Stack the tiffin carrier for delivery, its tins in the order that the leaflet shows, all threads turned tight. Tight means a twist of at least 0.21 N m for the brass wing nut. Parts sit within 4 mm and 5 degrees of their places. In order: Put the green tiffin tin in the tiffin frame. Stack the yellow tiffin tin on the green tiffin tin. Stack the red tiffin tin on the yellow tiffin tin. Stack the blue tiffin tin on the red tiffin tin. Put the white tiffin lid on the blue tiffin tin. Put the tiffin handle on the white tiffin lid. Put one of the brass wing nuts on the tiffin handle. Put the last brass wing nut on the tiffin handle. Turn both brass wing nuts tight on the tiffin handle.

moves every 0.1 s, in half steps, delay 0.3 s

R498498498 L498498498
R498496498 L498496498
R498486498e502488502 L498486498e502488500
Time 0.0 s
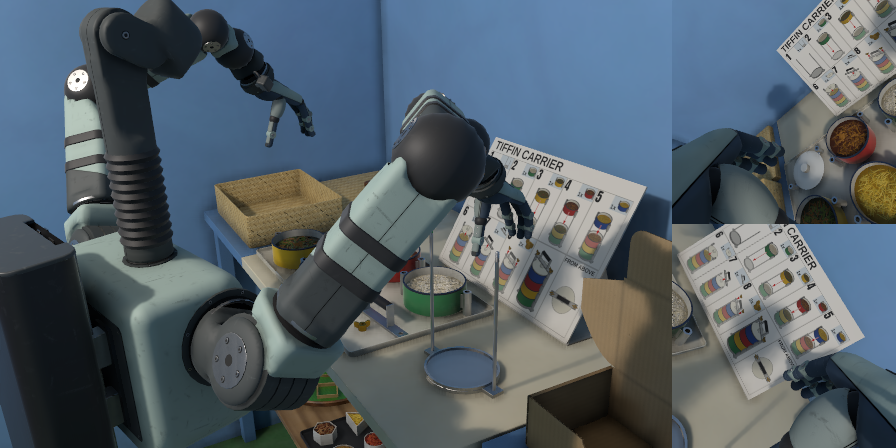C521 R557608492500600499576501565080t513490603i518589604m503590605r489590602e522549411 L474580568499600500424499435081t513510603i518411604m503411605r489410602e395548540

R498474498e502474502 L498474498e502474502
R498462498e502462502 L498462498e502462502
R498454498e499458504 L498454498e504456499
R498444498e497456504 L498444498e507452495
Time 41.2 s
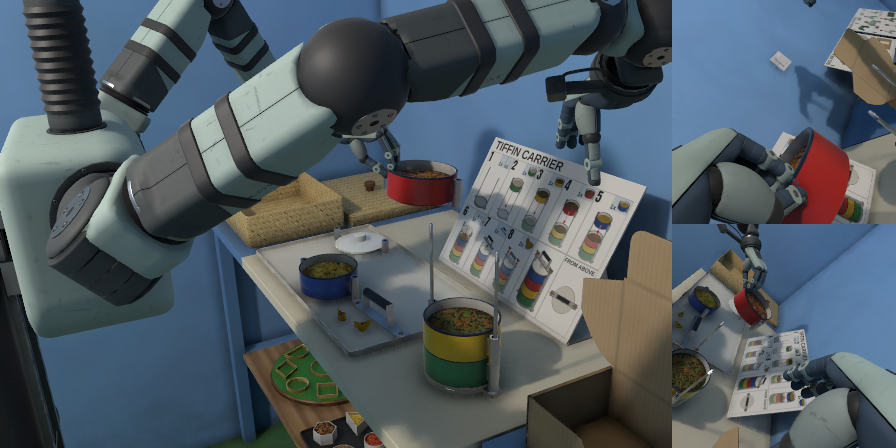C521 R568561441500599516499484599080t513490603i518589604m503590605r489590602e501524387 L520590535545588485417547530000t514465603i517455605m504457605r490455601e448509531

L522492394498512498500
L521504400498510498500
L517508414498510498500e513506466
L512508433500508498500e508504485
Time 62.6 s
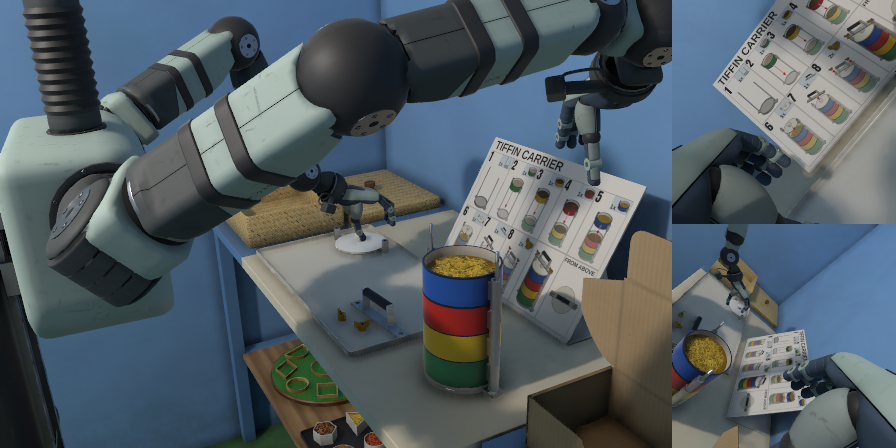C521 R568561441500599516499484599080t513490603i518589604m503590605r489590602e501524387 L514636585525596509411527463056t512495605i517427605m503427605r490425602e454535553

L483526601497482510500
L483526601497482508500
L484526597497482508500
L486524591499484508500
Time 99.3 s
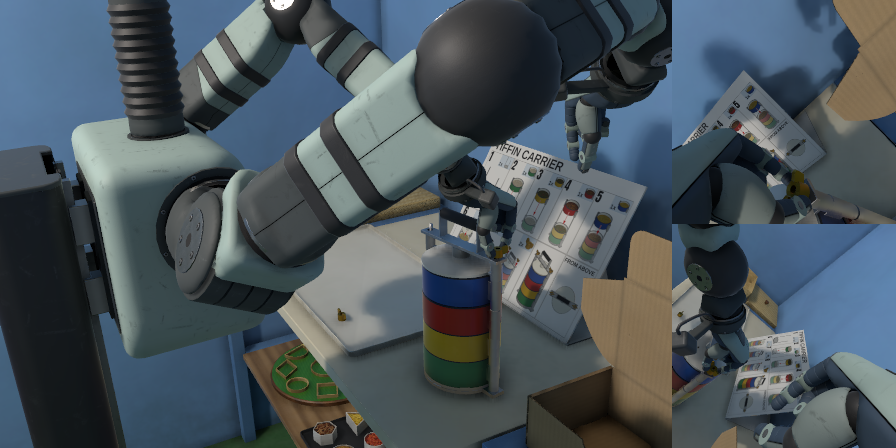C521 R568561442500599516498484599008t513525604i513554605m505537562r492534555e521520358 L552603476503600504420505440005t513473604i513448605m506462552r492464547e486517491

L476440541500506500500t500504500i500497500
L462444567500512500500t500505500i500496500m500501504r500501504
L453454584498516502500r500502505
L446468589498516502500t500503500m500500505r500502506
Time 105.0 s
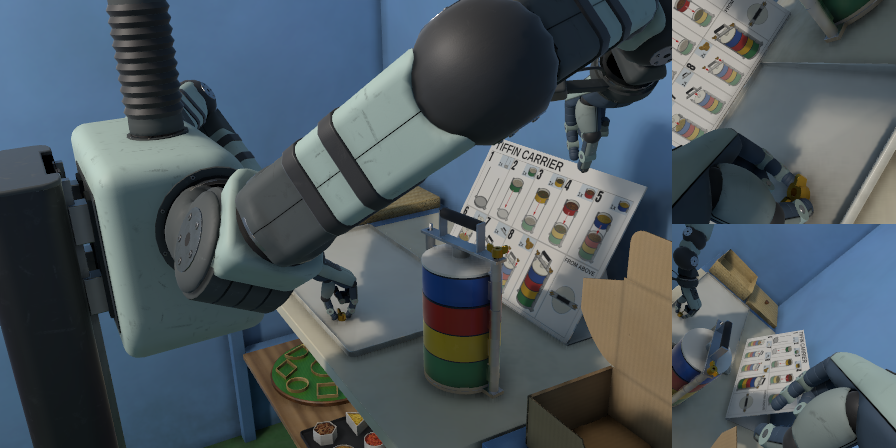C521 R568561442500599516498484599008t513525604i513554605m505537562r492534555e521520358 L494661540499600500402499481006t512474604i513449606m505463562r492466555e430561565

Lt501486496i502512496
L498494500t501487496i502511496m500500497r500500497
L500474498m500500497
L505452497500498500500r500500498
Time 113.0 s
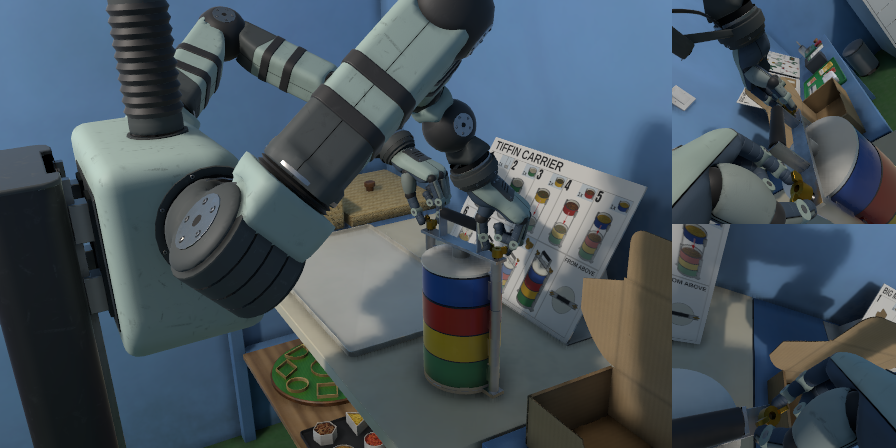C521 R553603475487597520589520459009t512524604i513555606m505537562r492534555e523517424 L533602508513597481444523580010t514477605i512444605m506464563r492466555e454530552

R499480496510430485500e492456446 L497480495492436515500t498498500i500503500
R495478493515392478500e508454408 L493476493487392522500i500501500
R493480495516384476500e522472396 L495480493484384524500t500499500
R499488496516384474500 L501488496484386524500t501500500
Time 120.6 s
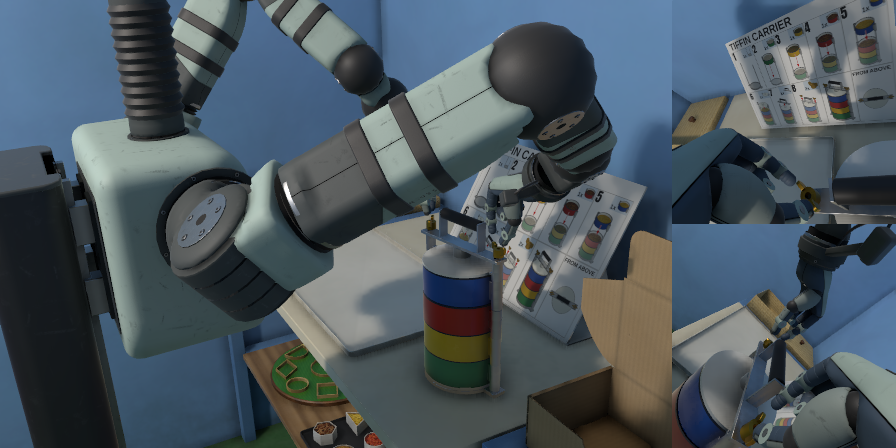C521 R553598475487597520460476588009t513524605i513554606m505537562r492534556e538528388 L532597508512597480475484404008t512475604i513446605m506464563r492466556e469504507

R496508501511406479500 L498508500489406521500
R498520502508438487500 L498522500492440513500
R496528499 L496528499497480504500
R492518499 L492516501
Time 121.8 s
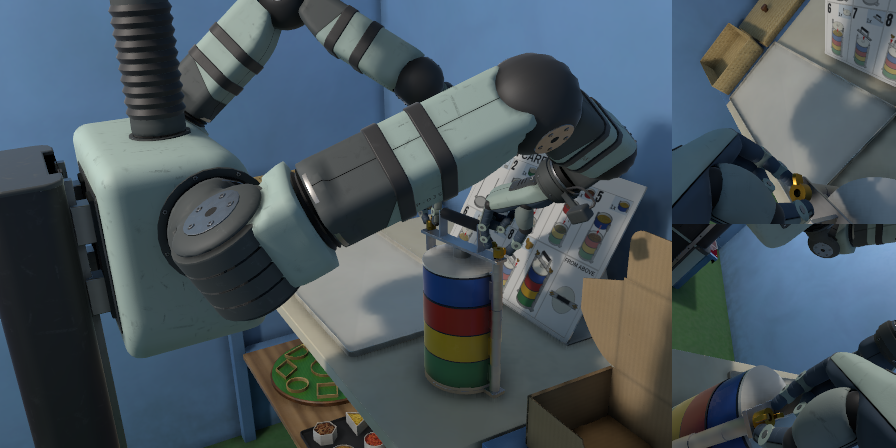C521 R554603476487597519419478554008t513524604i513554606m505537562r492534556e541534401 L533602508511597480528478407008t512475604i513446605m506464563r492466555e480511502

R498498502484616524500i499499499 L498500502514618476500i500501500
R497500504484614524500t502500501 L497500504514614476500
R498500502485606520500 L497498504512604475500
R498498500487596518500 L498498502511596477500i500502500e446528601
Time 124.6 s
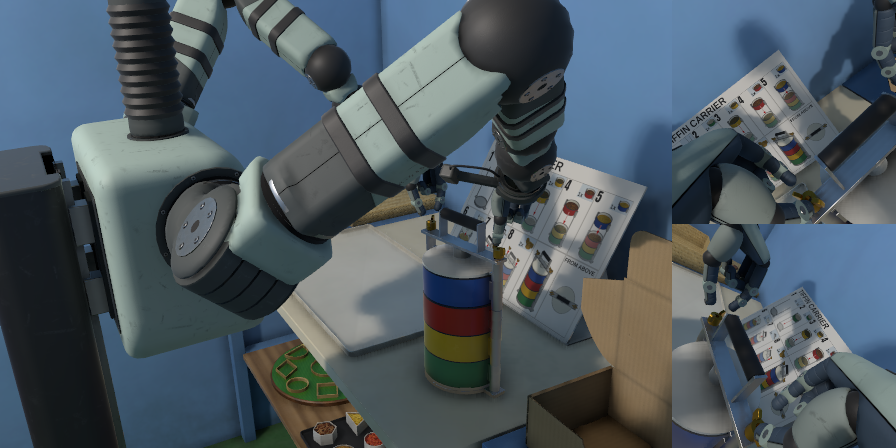C521 R553598475487597519528485595008t513525604i513554605m505537562r492534556e532520384 L532597508511597480418498442008t512476605i513446605m506464563r492466555e458505525

R498500500508442489500 L498498500492442513500
R498500500508442487500 L498500500492442513500
R498500502508442487500 L498500500492442513500
R498498502508442489500 L496500499492442511500
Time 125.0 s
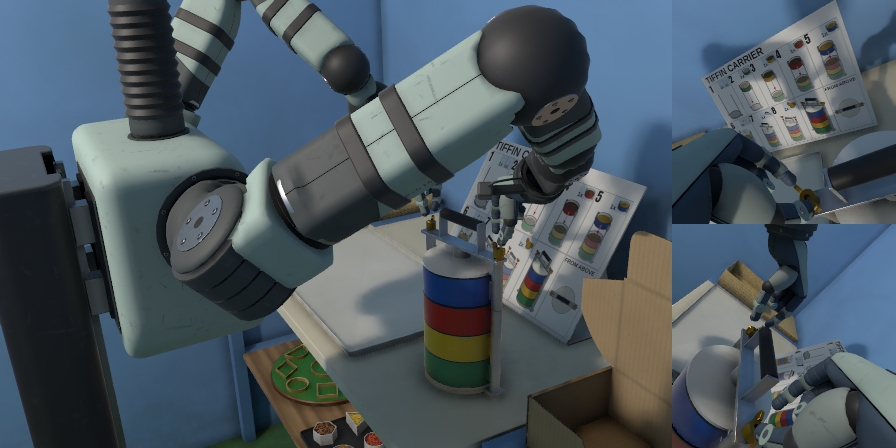C521 R553598475487597519484479596008t513525604i513554605m505537562r492534556e536525386 L532597508511597481452488413008t512476605i513446605m506464563r492466555e466503512

R496498501508442489500 L496498499492442511500
R496500501511426483500 L496500501489426517500
R496504501513404480500 L498504502487404520500
R498516502508424485500 L498516500489422517500
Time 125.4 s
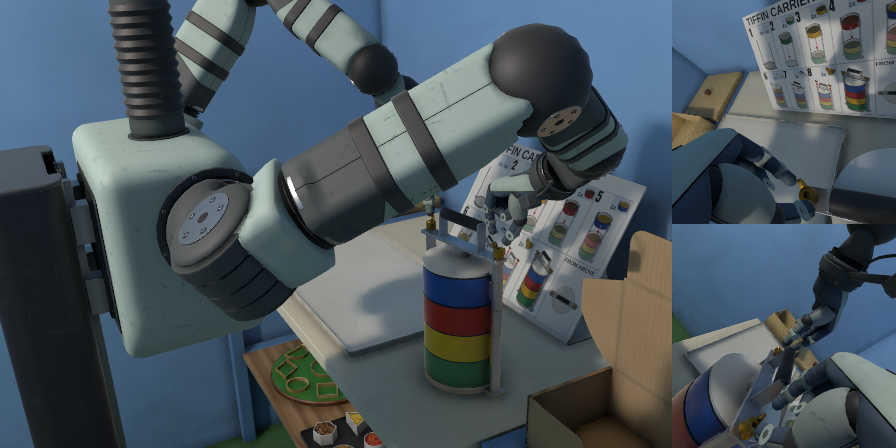C521 R554598475487597520443476579008t513525604i513554605m505537562r492534556e538529393 L532597507512597480494481402008t512476605i513446605m506464563r492466555e472506505

R498530500503466492500 L498530498
R494524497500492498500 L496524499500494502500
hold
hold
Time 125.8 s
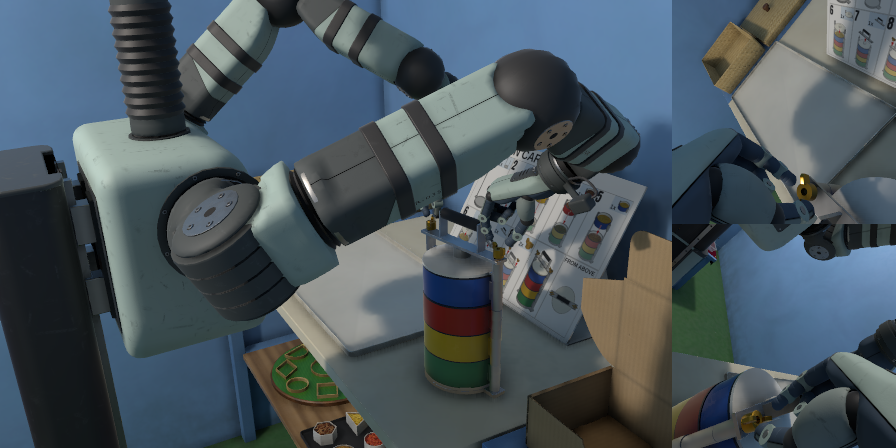C521 R554602476487597520410480540008t513525604i513554605m505537562r492534556e541535405 L533601507512597479545476414008t512476605i513446605m506464563r492466556e482513501

L496500499500500500500
R500500502500502500500 L498500502500502500500
R500502502495536507500 L497502504505534493500
R498502502489582519500 L495504503511580483500
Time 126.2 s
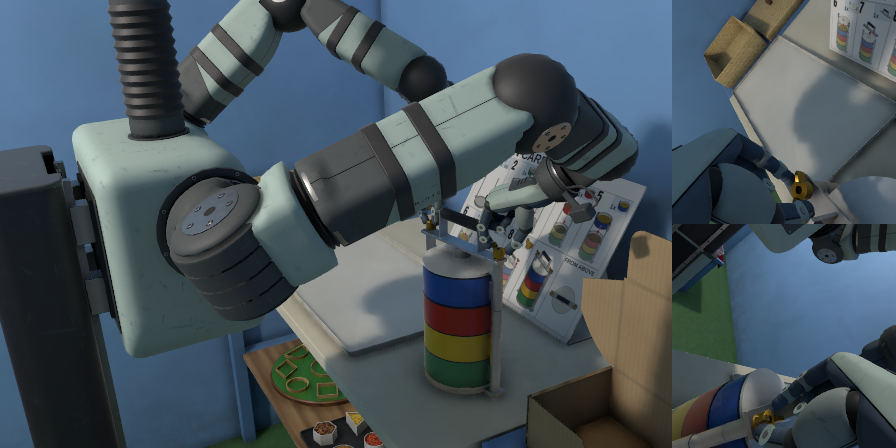C521 R553602475487597519410480539008t512524604i513554605m505537562r492534556e541536406 L532601507512597480545477414009t512476605i513446605m506464563r492466555e482514502

R494498499487608522500e492470416 L492500499514608476500
R494496497485616522500 L492496497514616474500
R498498500484616524500 L496498499516618474500
R500500502484616524500 L497500504516618476500
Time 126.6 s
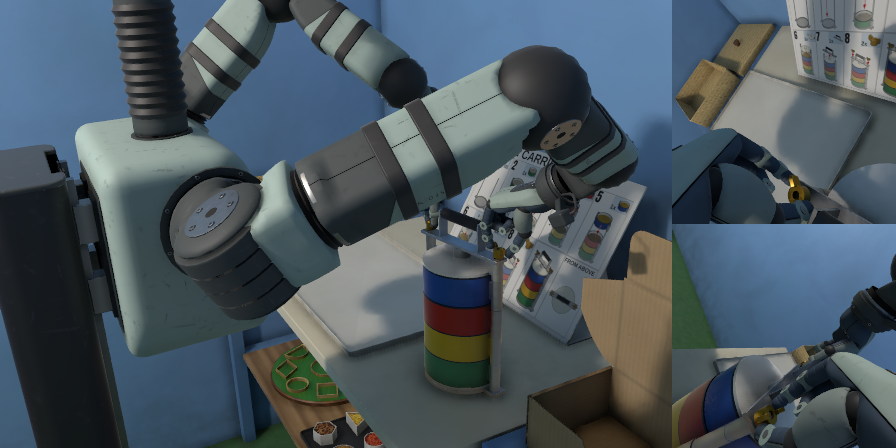C521 R554603476486597519443476578008t512524604i513554605m505537562r492534556e540531394 L532602508511597480496481402009t514476605i513445605m506464563r492466556e475508506

R498500502487600520500t502500500 L497500504513600478500t498499500
R498498502490576515500t503500501i500500501 L498498502509576481500
R500498502492562513500 L500498502508562487500t497499500i500502500
R498498500492558513500 L500500502508558487500
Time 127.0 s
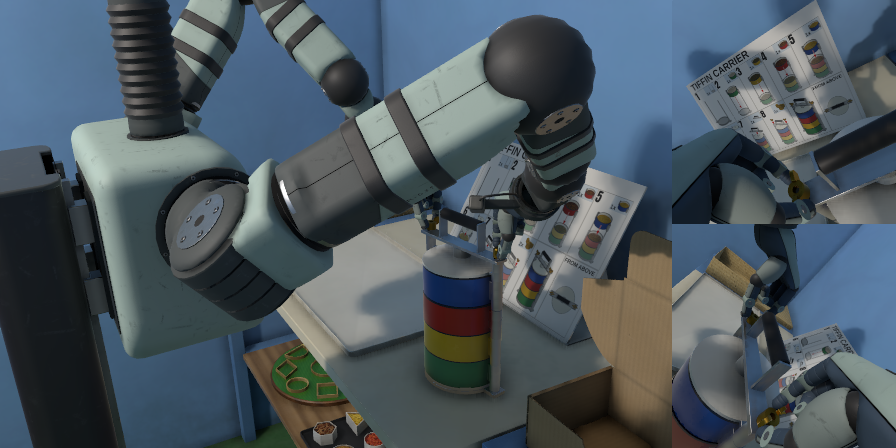C521 R553603475486597520523484596009t511524604i513554605m505537562r492534556e535524384 L532602508511598481423497437009t514476605i513445606m506464563r492466556e463505520

R496500499490570515500t503501500e481470544 L498500500508570485500t497499499e464530565
R496500501487588518500i500499499 L498500500511588481500e464536563
R496500501485600520500 L498498502513602480500
R498498502485608522500 L498498502513610478500i500501499
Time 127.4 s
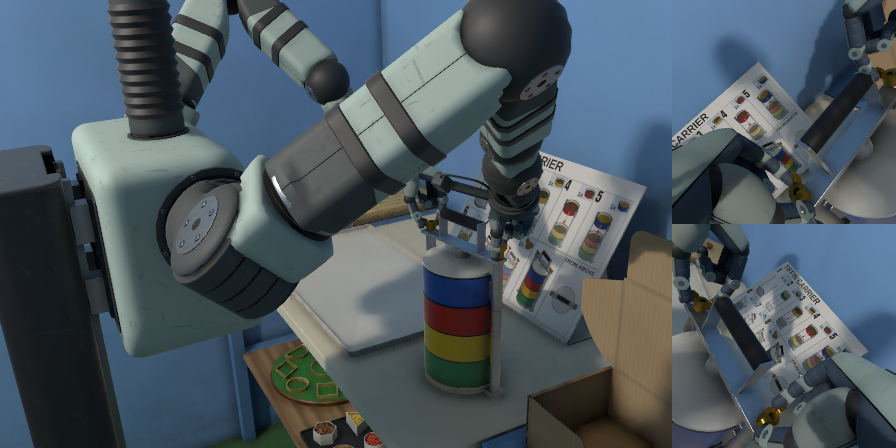C521 R554603475486597520566494575010t512524605i513555606m505537562r492534556e531517390 L532603507511598481402508480009t512476605i512445606m506464563r492466556e455510535

R498498500484612524500 L498498500514612476500
R498498498484614524500t502501499 L500498498514614474500t500499500
R500498498484618524500 L501496496516618474500i501502499
R498494498484618524500t502502499 L499494494516618476500
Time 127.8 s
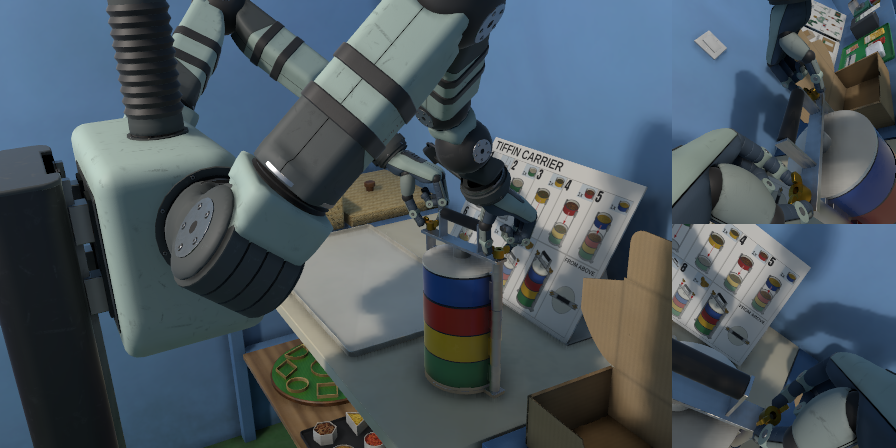C521 R553603475486597520599512507009t513524605i513554605m505537562r492534556e522510411 L532603507512597481419521555009t512475604i512445605m506464563r492466555e453520546

R496490497489582517500 L499488494511582483500
R496484497500492500500 L497482495498492502500i500502500
R497480495511418483500e512466431 L495478495489416517500
R493478495515388478500t501503500 L493478493486386524500i499500501
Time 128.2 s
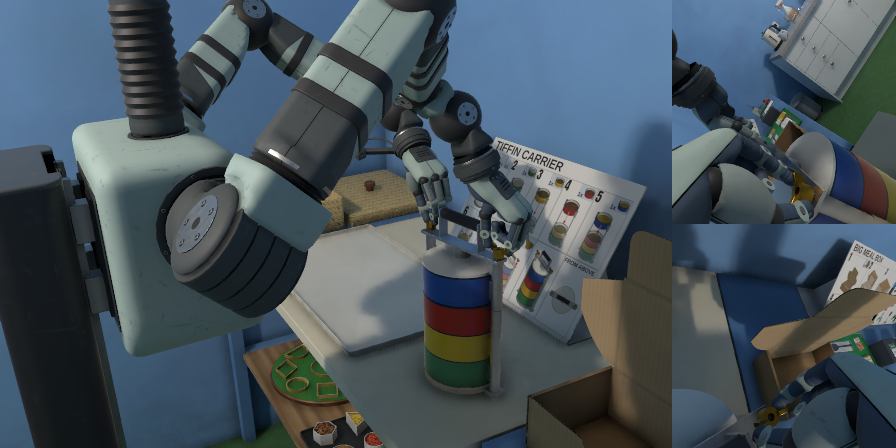C521 R554602476488597520573522435010t513523604i513554605m505537562r492534556e516515430 L533602508512597480485522596009t512476604i513446605m506464563r492466555e464525543

R495484495517384478500t499500500 L495484493486384524500t501500500
R502492498517386478500 L500492498486386524500i500499500
R504496501517390478500 L504496501486390524500e487458466
R504498501515394478500t499499500 L504498501487394522500e506466460
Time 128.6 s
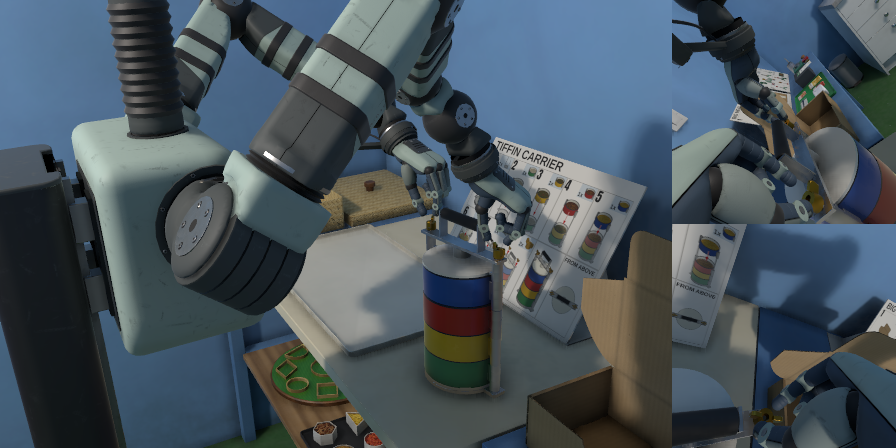C521 R553598475487597519599513502007t514525604i513554605m505537562r492534556e520508412 L532598507512597481423521560007t512475604i513446606m506464563r492466556e451518545

R502498498515398478500 L500498500487398520500e526478463
R500498498513414482500 L496498497489414517500e539478455
R500498498510430485500 L496498497492430513500
R500500500510438487500 L498498500492438513500
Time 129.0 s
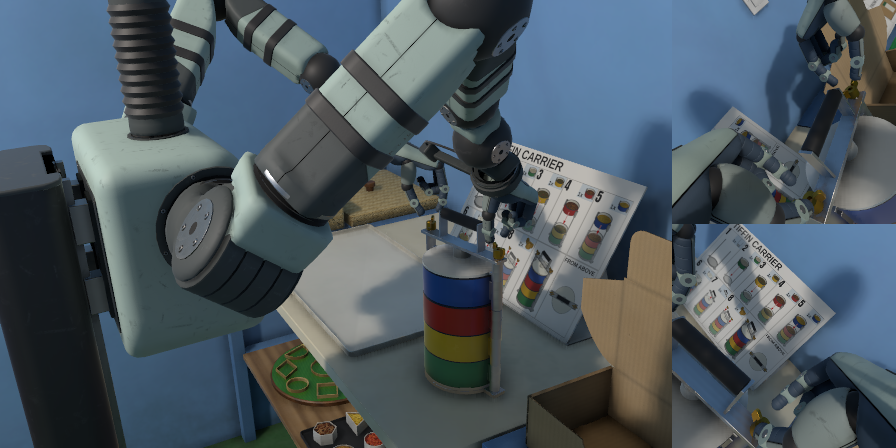C521 R553598476486597519569495572008t513524604i513554605m505537562r492534556e528515389 L532598508511597481402508484008t513475604i513446605m506464563r492466556e451510538

R500500500510442489500 L498498500492440513500
R498500500508442489500 L498498498492442511500
R498500500508442487500 L498500498492442511500
R498500500508442487500 L498500500492442513500
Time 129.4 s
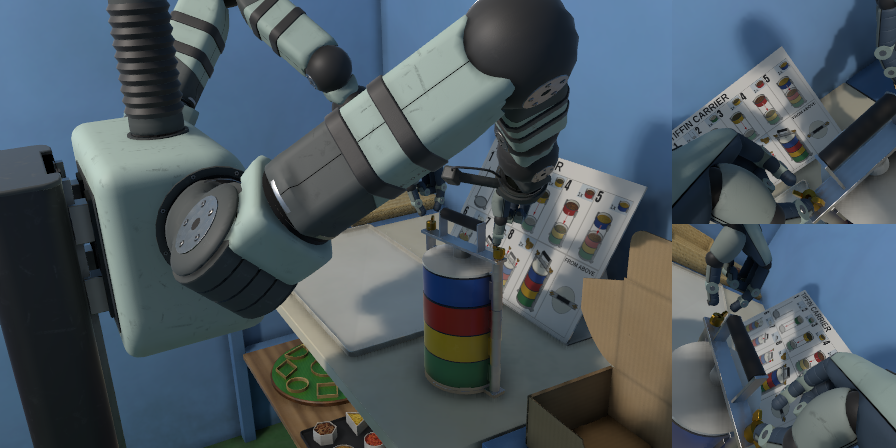C521 R554598476486597520526484595009t513524604i513554605m505537562r492534556e533522383 L532597508511597481420497439008t513475604i513446605m506464563r492466556e459505524

R498500500508442489500 L496500499492442513500
R498498502508442489500 L496498499492440513500
R498498502508442487500 L498498500492442511500
R496498499508444487500 L498500500492442511500
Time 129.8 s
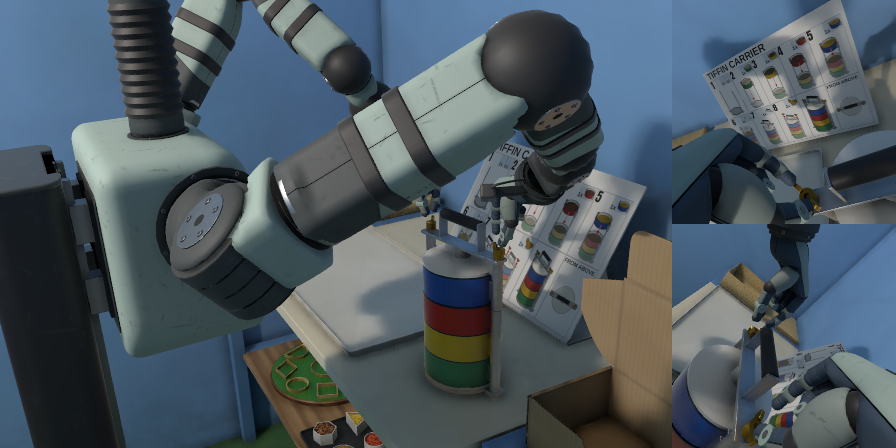C521 R554598475486597520482478596009t513524604i513554605m505537562r492534556e536526386 L532597508512597480454488412008t513475604i513446605m506464563r492466555e466503512

R496500499508444489500 L496500499494442513500
R496500501508442489500 L496500499492442513500
R496502501508442487500 L498502500492442511500
R496502501508442487500 L498504502492444513500
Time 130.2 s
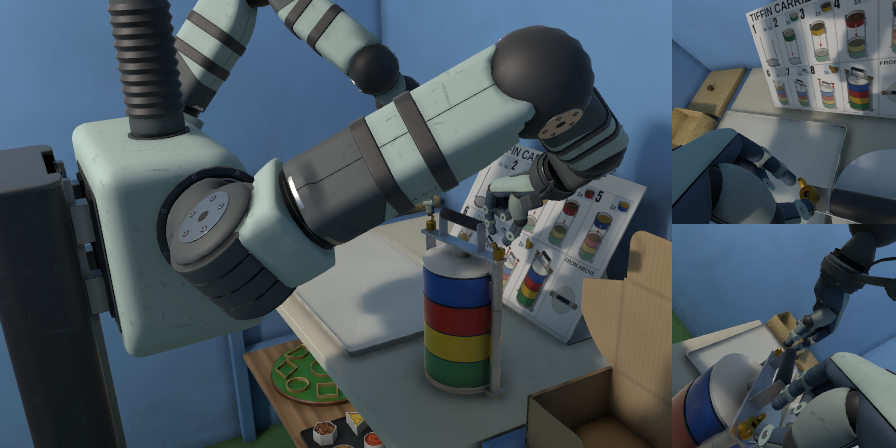C521 R554598475487597520442476578009t513524604i513554605m505537562r492534556e539529393 L532597507512597481497481402008t513475604i513446605m506464563r492466556e473506505

R496504501506446489500 L496504501492446513500
R496516501503464492500 L496514499495464507500
R496526499 L498526500
R496520497 L496522501
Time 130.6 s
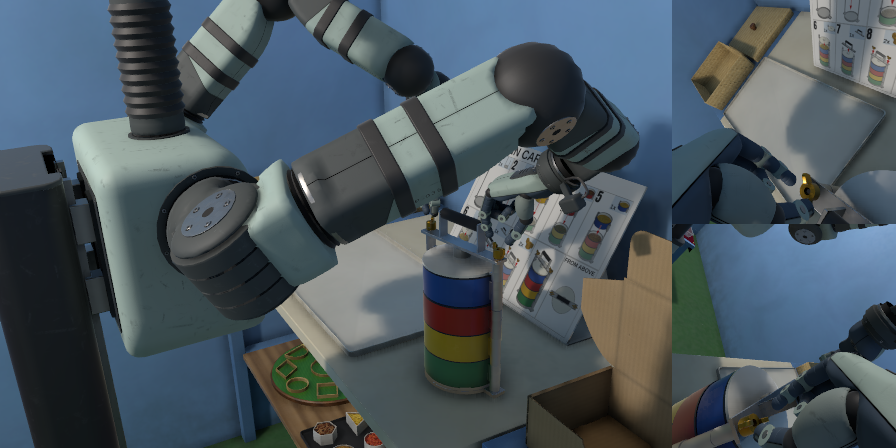C521 R554599476487597520413479545009t513524604i513554605m505537562r492534556e540534404 L532598507511597480540477411008t513475604i513446605m506464563r492466555e480512501

hold
R496500499 L496500499
hold
R498500502500506500500 L498498500502506498500
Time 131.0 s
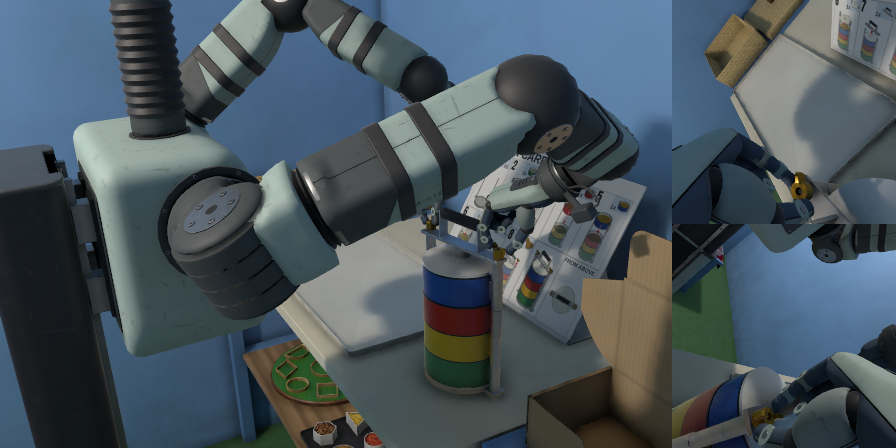C521 R554603475487597519410480539009t513524604i513554605m505537562r492534556e541536406 L532602507512597480545477414008t513475604i513446605m506464563r492466555e482514502

R498500502495544509500 L498500502507544491500
R498500500489586519500e498480429 L498502502511584481500
R496498497489590519500 L496500499511588481500
R496496497490572515500 L494498497511572483500
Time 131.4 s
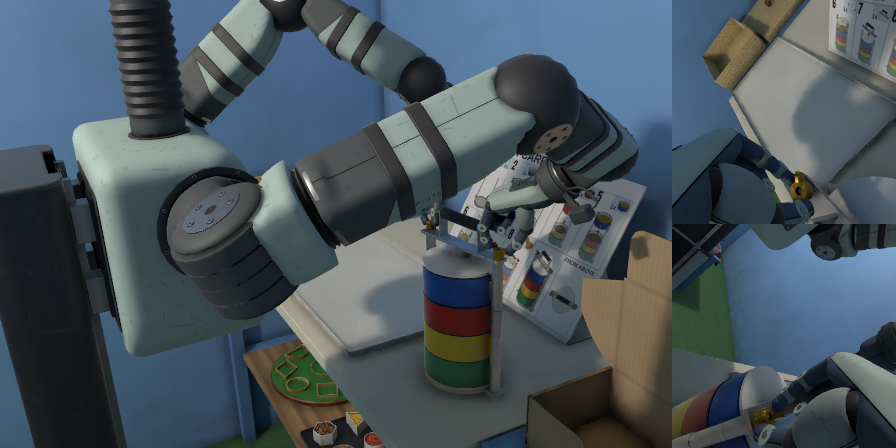C521 R554603476487597519417478551009t513524604i513554605m505537562r492534556e541535403 L532602508511597480533478408008t513475604i513446605m506464563r492466556e481512503

R498498502492560513500 L498498502508562487500t498501500
R500500502492558511500 L499500504508560489500
R498500502492558511500 L498500502508558487500t497501500
R498498500492558511500t502501500 L498498502506558487500t497500500
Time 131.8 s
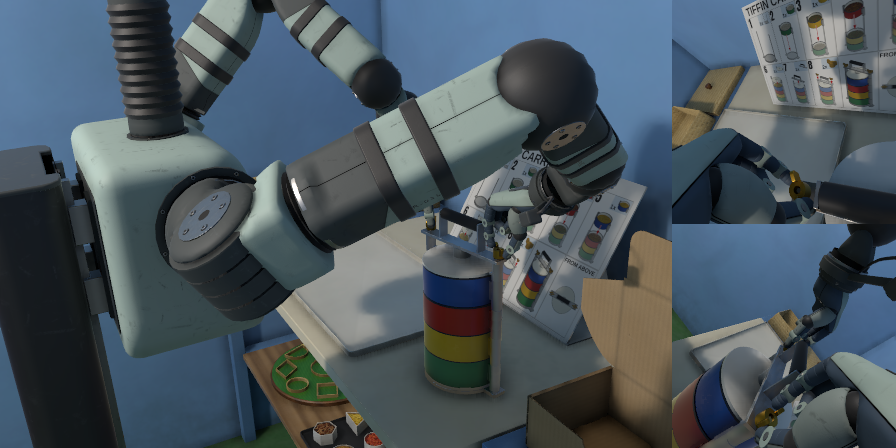C521 R553603475486597520462476589009t511524604i513554605m505537562r492534556e539530390 L532602507512598481475484405008t514475604i513445605m506464563r492466556e473506508

R498498500492556511500e491490480 L498498502506558487500
R498498502492556511500 L498498502508556487500i500501500
R498498502492558513500t502502500i499500500 L498500502508556487500t498499500
R496498499492558513500 L498500502508558487500
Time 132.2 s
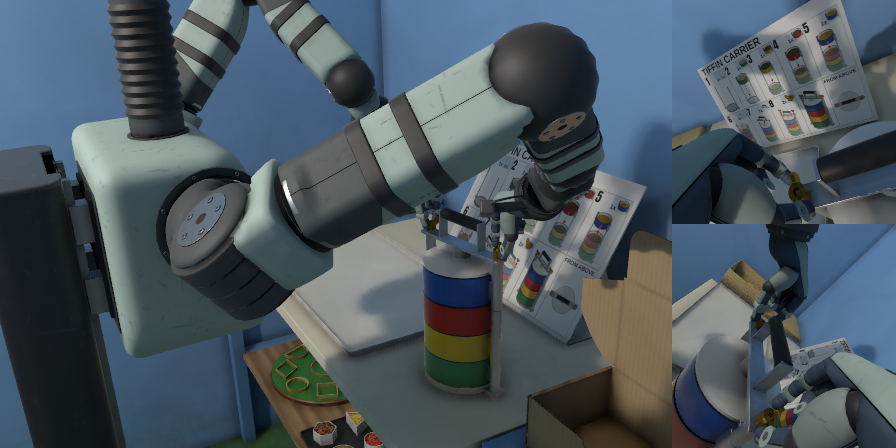C521 R554603475486597520505481598009t512524604i513554605m505537562r492534556e536527384 L532602508512597481435493424010t513477605i513445605m506464563r492466556e466505516

R496500499492558511500 L496500501508560489500t498498500
R498500502492558511500 L498498502508560489500i500501500
R498500502489574517500 L498500502508574485500e465528561
R496500501487590520500t502502500 L498500502511592481500i500502500
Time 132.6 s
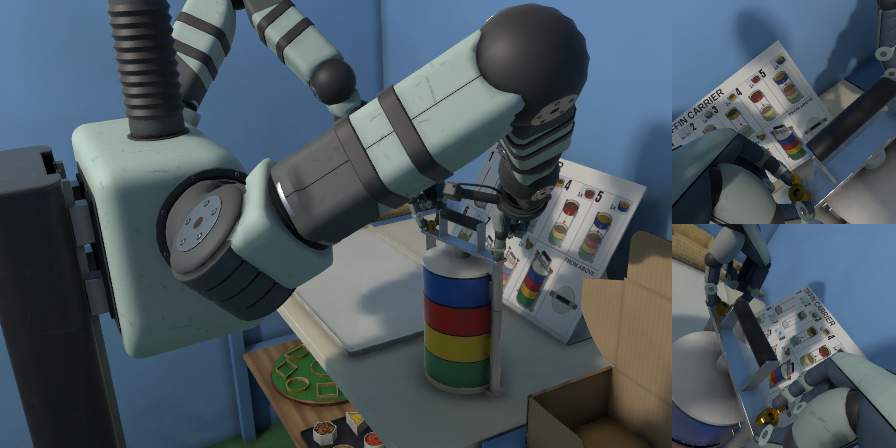C521 R554603475487597520547488587009t512524604i513555605m505537562r492534556e534522385 L532603507512598481409503458009t512476605i513445605m506464563r492466555e459508529

R496498501485602522500 L498498502513604478500
R496498501485608522500 L498500502514610476500
R498498502484612524500i500499500 L498500500514614476500t499499499
R500498500484616524500e467510612 L500500498516616476500t499499499
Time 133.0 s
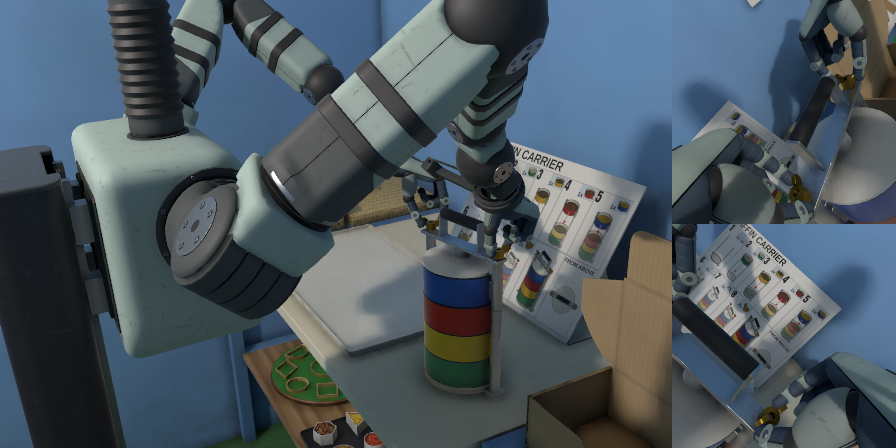C521 R554603475486597520590504543009t513525605i512555605m505537562r492534556e527513400 L532603507511598481403515521009t512476605i512445606m506464563r492466555e452516543

R500496498484618524500t502501500 L501498496516618476500
R498494498484618526500 L501492496516618476500t499500500
R496488499492566515500 L499488496t499499500
R496482497503474496500 L499482496497476506500
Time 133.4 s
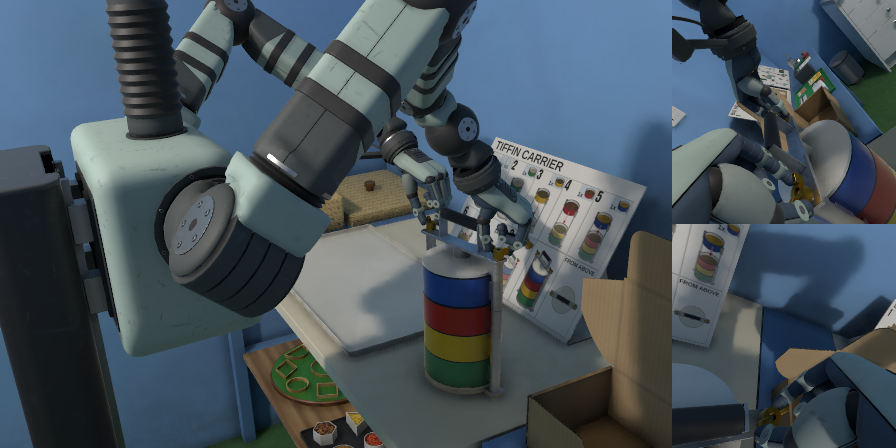C521 R554603475488597520590520460009t512524605i513554605m505537562r492534556e519513423 L533602507513597480456523587008t512476604i513446606m506464563r492466556e459524546

R497478495513408482500t503501500 L495478493489408521500t499499500i500500499
R493480493516386476500 L493478493486386524500i500499500
R495486495518384476500t499500500e533486388 L495484495484384524500
R500492498515386478500t498499500e546510383 L502492498484386524500t501501500
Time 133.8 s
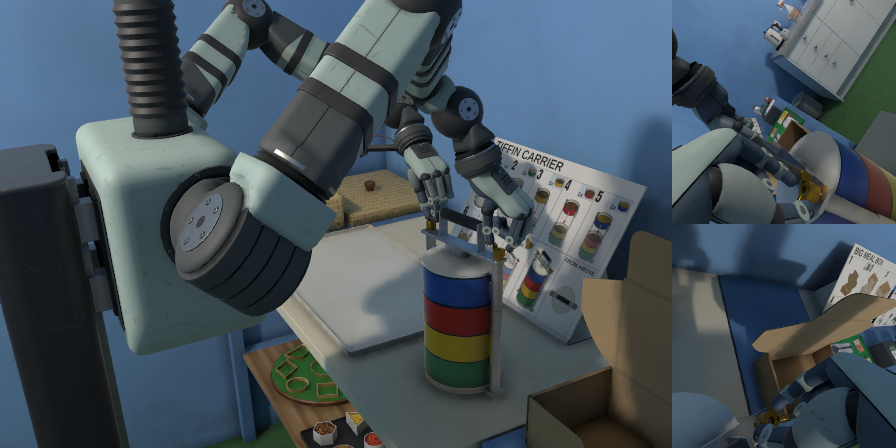C521 R554600476487597520591520463008t514525605i513554605m505537562r492534556e518511422 L533600508512597480453523585007t512475604i513447605m506464563r492466556e457522545

R504496501515390478500 L506498501486390524500
R504500499515394478500 L504500501487394522500e515462456
R501500496515400480500 L498498498489402519500e528478462
R498498498513416484500 L496496497492418515500e539478453
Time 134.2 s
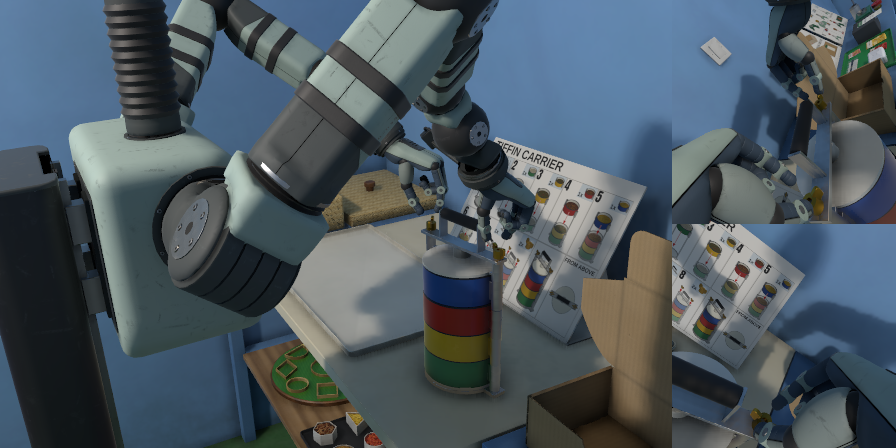C521 R553598476487597519589503545008t513525605i513554605m505537562r492534556e525511398 L532598507511597481403515518008t512475604i513446606m506464563r492466556e449513541

R500498500510432485500 L496496497492432513500
R500498500510440487500 L498498500492440513500
R500500500510442489500 L498500500492442513500
R498500500508442487500 L498500498492440511500
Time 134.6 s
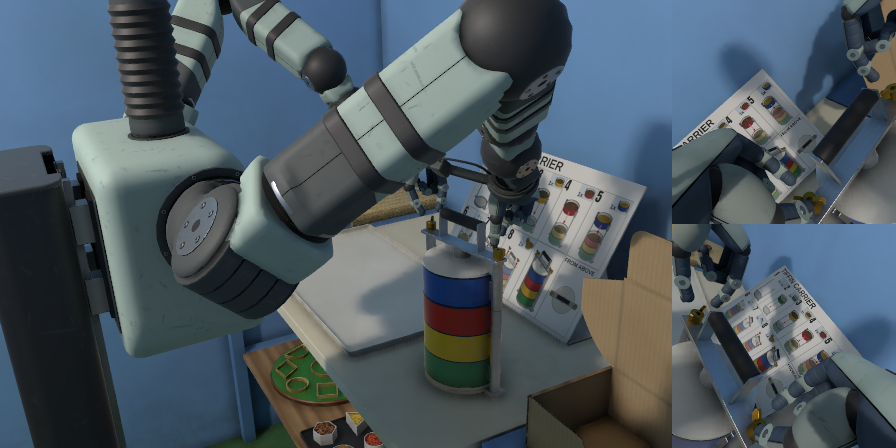C521 R554598476487597519544488589008t513524605i513554605m505537562r492534556e532520384 L532597508512598481410503456009t513476604i513446606m506464563r492466556e456507531

R498500500508442487500 L498498498492440511500
R498498500508444489500 L498498500492442511500
R498498500508442489500 L498498500492442513500
R498500502508442487500 L498500500492442513500
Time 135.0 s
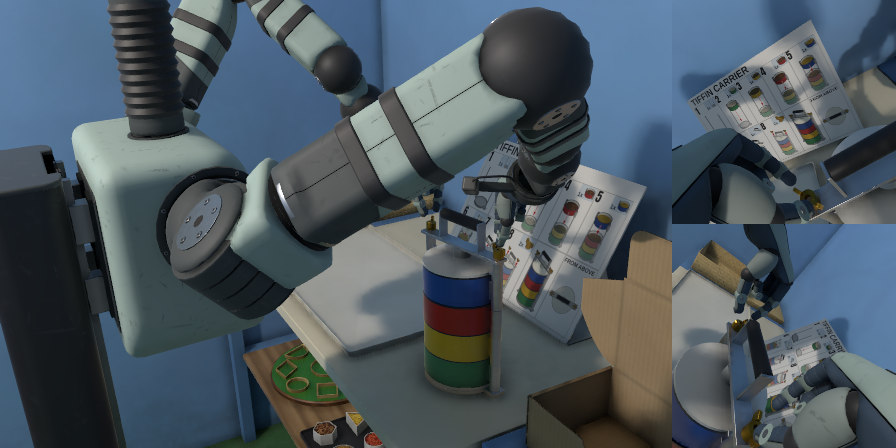C521 R554598476487597520502480598008t513524605i513554605m505537562r492534556e535525383 L532597508512598481437493422009t513476604i513446606m506464563r492466556e463503517

R496500501508442487500 L496500499492442513500
R496498501508442487500 L496500499492442511500
R498498502508442489500 L496500499492442511500
R496502501508444489500 L498500500492442511500
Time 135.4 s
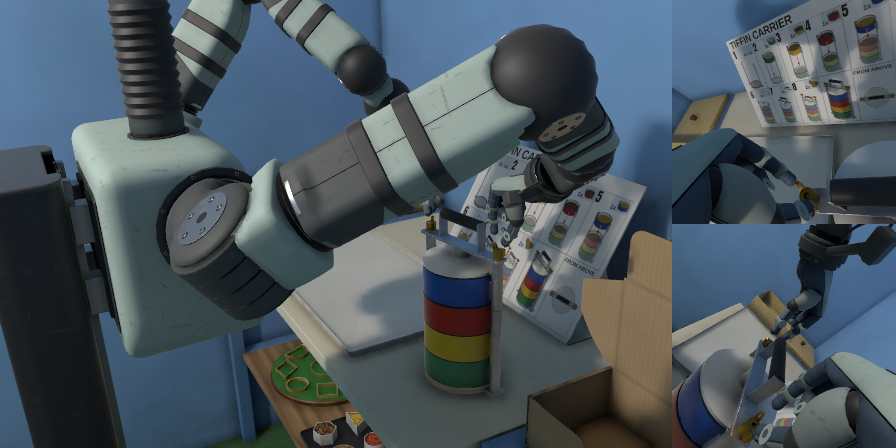C521 R554598476487597520458476588008t513524605i513554605m505537562r492534556e538528389 L532597507511597481477484404009t513476604i513446606m506464563r492466555e470505508

R496502501508444487500 L498502502492444513500
R496502499508442487500 L498502502492442513500
R496506499506448489500 L496506499494448511500
R496518499503470494500 L496518499497470506500
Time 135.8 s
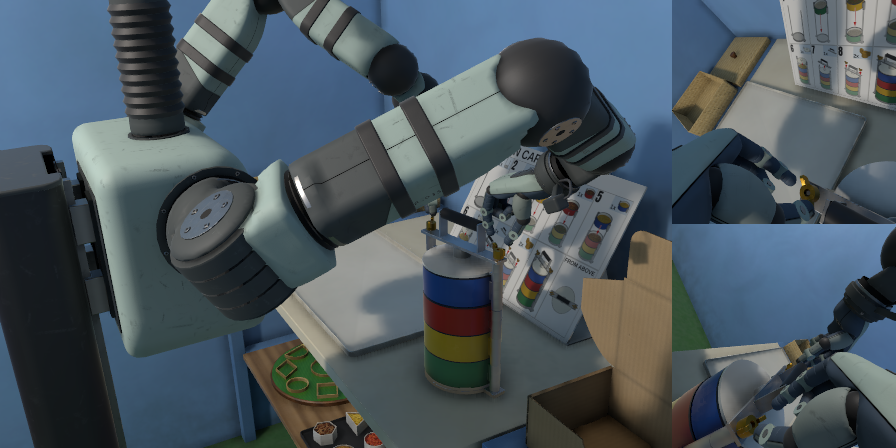C521 R554598476487597520424477561008t513524605i513554605m505537562r492534556e540532398 L532597507512597480521478405009t513476604i513446606m506464563r492466556e477509503

R496526499500490498500 L496526499498490502500
R496518499 L496518501
hold
hold
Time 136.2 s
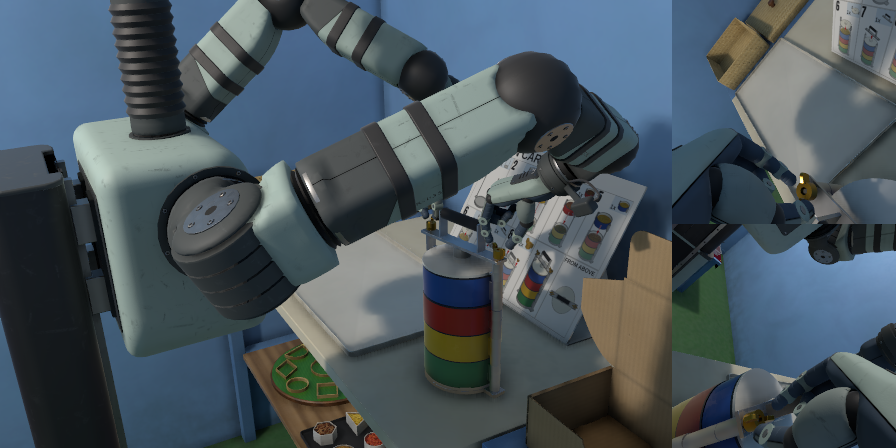C521 R554602476486597520410480539008t513524605i513554605m505537562r492534556e541536405 L532601507512597480546477414009t513476604i513446606m506464563r492466555e482514502

R496500499500504500500 L498500500500504498500
R498500502497524506500 L498500500503524494500
R498500500493546509500 L498500500507546491500
R496498499492556511500 L496500499508556487500
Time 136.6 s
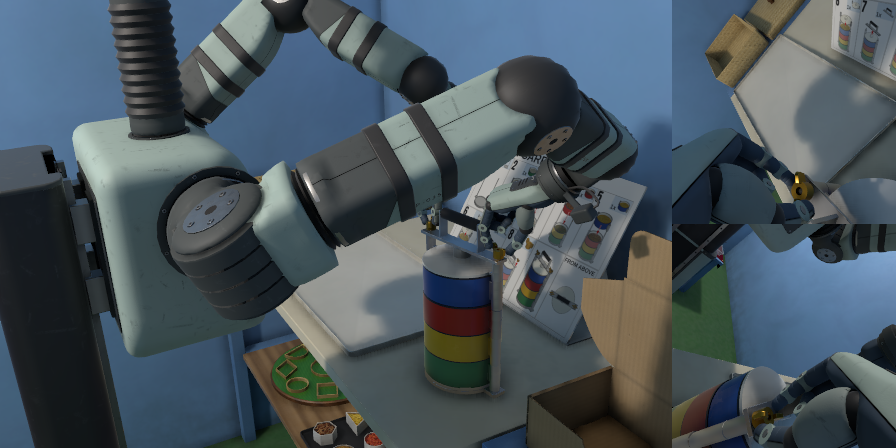C521 R553603476487597520411480540008t513524605i513554605m505537562r492534556e541536405 L532602507512597480545477414009t513476604i513446606m506464563r492466556e483514502

R496498499492558511500e497490449 L494500499508558487500
R496500499492560513500 L496500501508560487500
R498500500492558513500 L498500502508558489500
R498498500492558511500 L498500502508558489500t498500500
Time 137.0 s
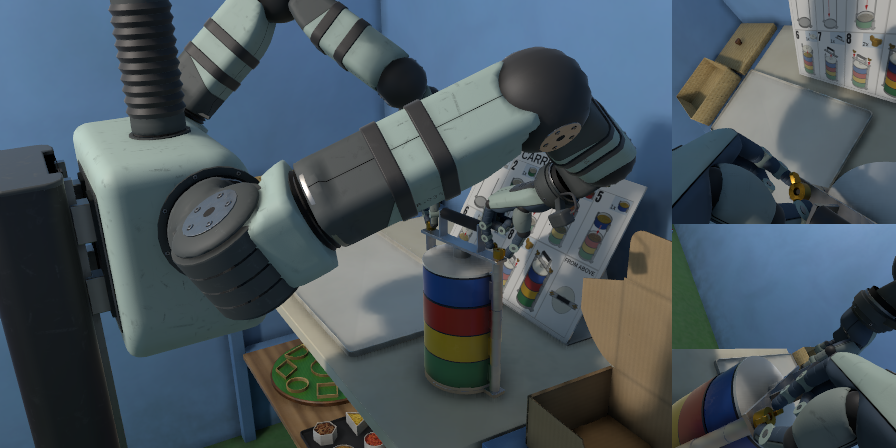C521 R553603476487597519434477571009t512524605i513554605m505537562r492534556e541533396 L532602507512597481507480402009t514476604i513445606m506464563r492466555e477510505

R498498500492558511500t502501500 L498500502508558487500t498499500
R498498500492558511500 L498498502506558487500t497499500i500501499
R498498502492558511500 L498498502506558487500
R498500502492558513500 L498500502508558487500
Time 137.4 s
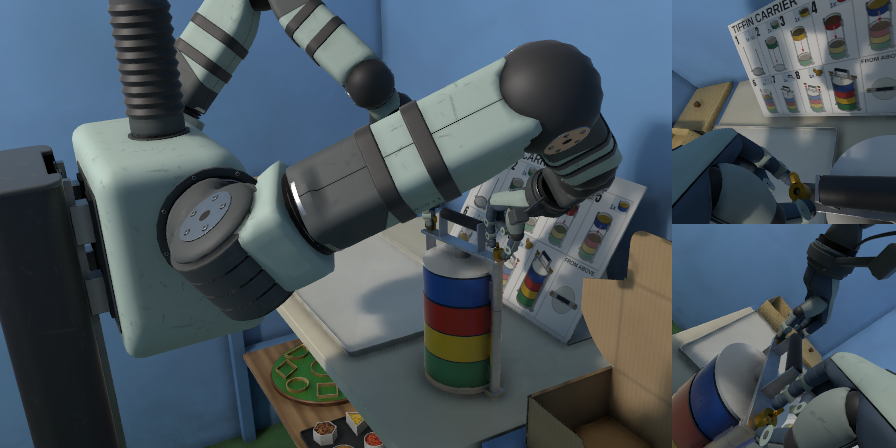C521 R554603475486597520473477594009t511524605i513554606m505537562r492534556e539530387 L532602507512598481463487408009t514476605i513445606m506464563r492466556e471506510

R496500499492558513500t502501499 L498500502508558487500
R496498499492556511500t503501499 L498498502508558487500
R496498501492556511500 L496498501508558487500i500501500
R496498501492558511500 L496498501508558489500
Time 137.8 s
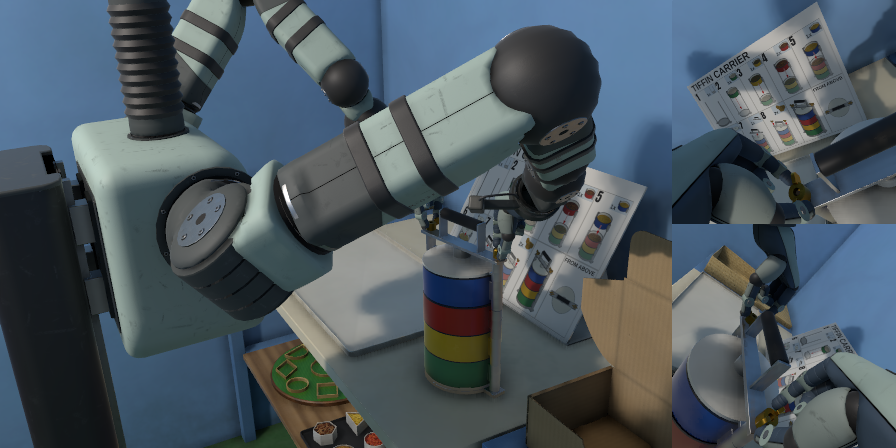C521 R554604475486597520517483597009t512524605i513554606m505537562r492534556e536526383 L533603507512598481427496432009t512476605i513445605m506464563r492466556e465505519

R496498501492558511500 L498500502508558489500
R496498501492558513500 L498500502508558487500
R498498502492558513500i500499499 L498500502508560487500t499498499i500501500
R496498501492558513500 L498498502508560487500
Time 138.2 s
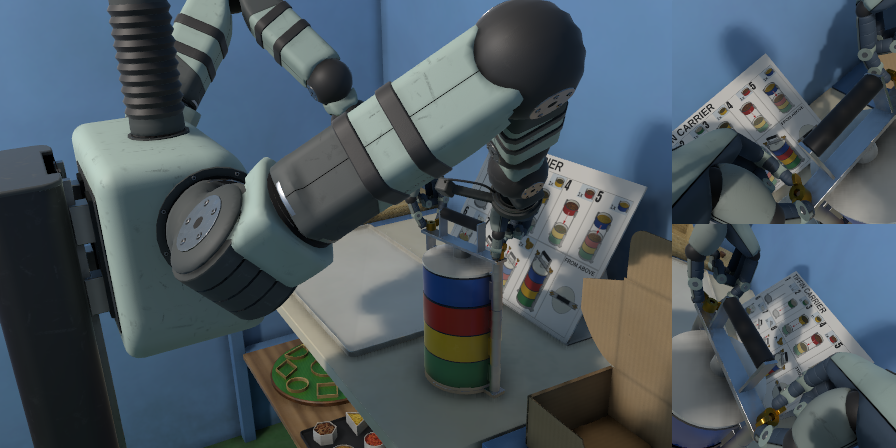C521 R554604475487597520557491582009t512524604i513555606m505537562r492534556e533521386 L533603507512598481405506469009t512476605i513446605m506464563r492466556e457510533

R496498501492562513500t502501500e481476562 L498500500508562487500
R498500500489578517500 L498500500510578485500
R498500500487596520500t503501501 L500500500513598480500
R498498500482608524500 L498500500514610476500
